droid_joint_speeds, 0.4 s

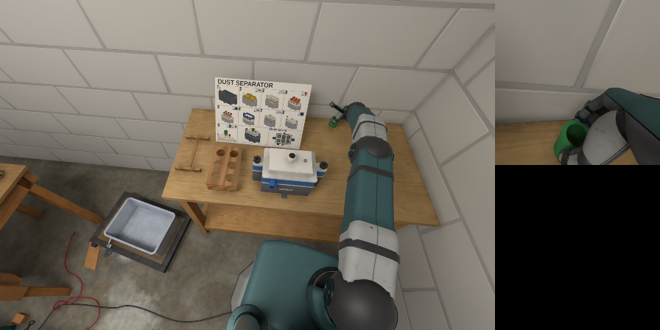R joints -1 81 38 20 31, 865 40 53, 13 31 -94, 92 -40 0, 34, tips 15 22 124, 21 70 126, 4 71 125. Torso joints 709. Base. Head 21 58. Camera 4 197 826, 49 19 -85, 35 -94 0

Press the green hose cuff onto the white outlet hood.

[-0.01, -0.20, 0.29, -0.10, 0.00, 0.80, 0.000, 0.000, 0.000, 0.000, 0.000, 0.000, 0.000, 0.000, 0.000, 0.000, 0.000, 0.000, 0.000, 0.00, 0.00]
